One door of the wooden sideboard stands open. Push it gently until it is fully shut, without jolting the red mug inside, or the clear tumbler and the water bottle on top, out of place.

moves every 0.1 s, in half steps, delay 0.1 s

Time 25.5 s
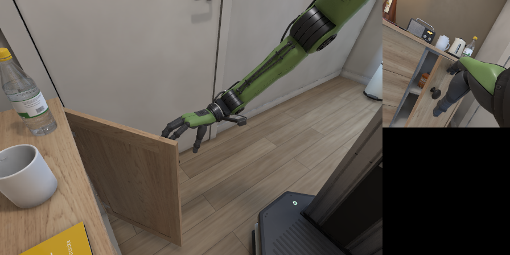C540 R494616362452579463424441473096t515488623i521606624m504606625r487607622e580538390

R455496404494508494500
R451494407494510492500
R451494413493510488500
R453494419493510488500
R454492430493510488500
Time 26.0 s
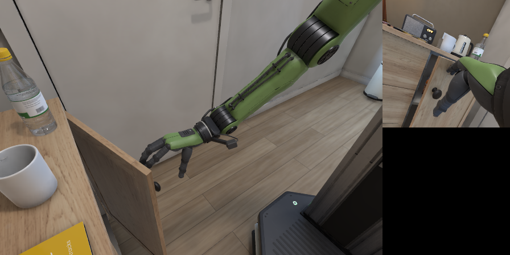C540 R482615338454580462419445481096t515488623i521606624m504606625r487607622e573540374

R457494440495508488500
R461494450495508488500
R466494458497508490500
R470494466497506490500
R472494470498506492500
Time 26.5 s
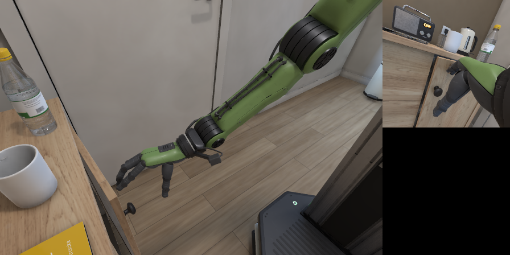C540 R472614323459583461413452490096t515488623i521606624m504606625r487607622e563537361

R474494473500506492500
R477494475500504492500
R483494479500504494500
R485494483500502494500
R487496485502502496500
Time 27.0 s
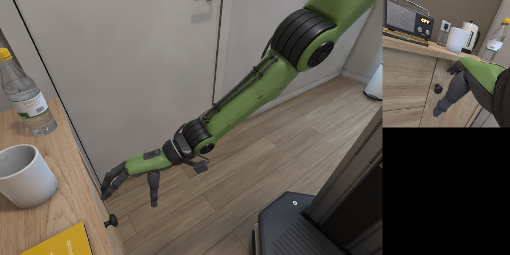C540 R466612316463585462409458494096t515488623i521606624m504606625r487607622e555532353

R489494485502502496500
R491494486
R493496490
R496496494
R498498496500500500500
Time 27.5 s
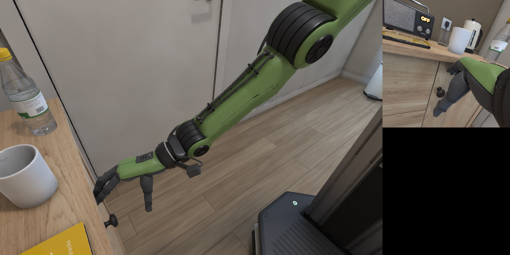C540 R463611313466586463408461495096t515488623i521605624m504606625r487607622e550528348

hold
Ri501502499
R500498498i501503499
R510498507
R523496515502496500500
R540492526
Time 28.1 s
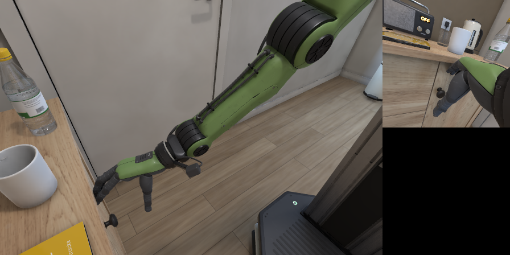C540 R464611313466586463408461495096t515488623i521606624m504606625r487607622e553530350

R554488535500496502500i500499500
R569488546502494502500
R577484550502492502500
R577482552502492502500
R567484544500492502500
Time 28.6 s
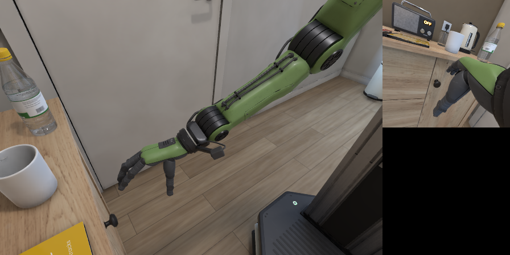C540 R478608323467587463408461490096t515488623i521606624m504606625r487607622e574541370

R550488531500494502500
R529494516500496502500
hold
hold
hold
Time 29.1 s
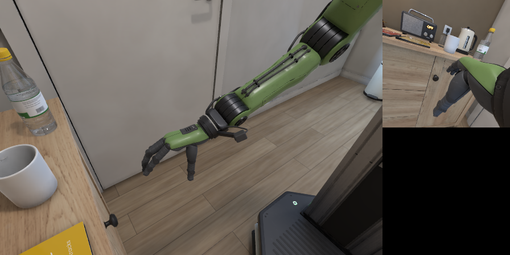C540 R489606330467587462410460486096t515488623i521606624m504606625r487607622e584541382

hold
hold
hold
hold
hold
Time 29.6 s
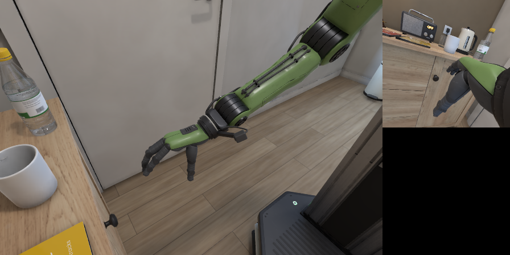C540 R489606330467587462410460486096t515488623i521606624m504606625r487607622e584541382

hold
hold
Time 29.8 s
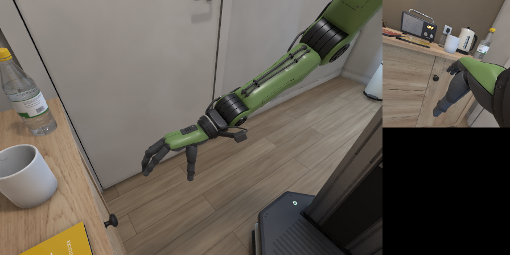C540 R489606330467587462410460486096t515488623i521606624m504606625r487607622e584541382

hold
hold
hold
hold
hold
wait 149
done
